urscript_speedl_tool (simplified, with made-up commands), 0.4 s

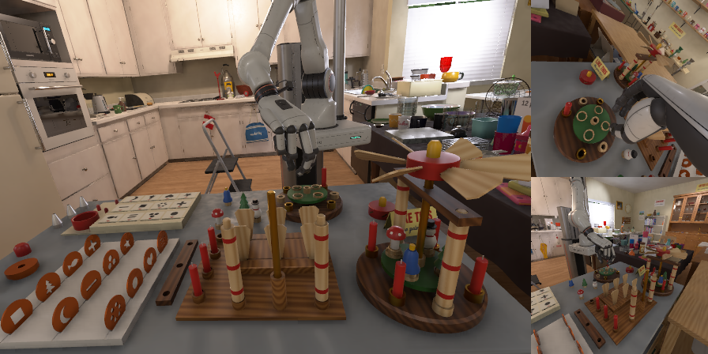R 67 233 688, 2 100 0, 57 -2 -82, 26, tips 21 43 177, 34 90 178, 9 91 178, -14 58 93, -31 56 83. Base. Camera 371, -3 35 94, 100 8 0

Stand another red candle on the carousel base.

speedl(in_tool([-0.274, 0.045, -0.015, -0.04, -0.03, 0.83]), a=5)
rq_move(206)
set_thumb([0.000, 0.000, 0.000])
set_index([0.000, 0.000, 0.000])
set_middle([0.000, 0.000, 0.000])
set_ring([0.000, 0.000, 0.000])
set_little([0.000, 0.000, 0.000])
set_base([0.000, 0.000, 0.000])
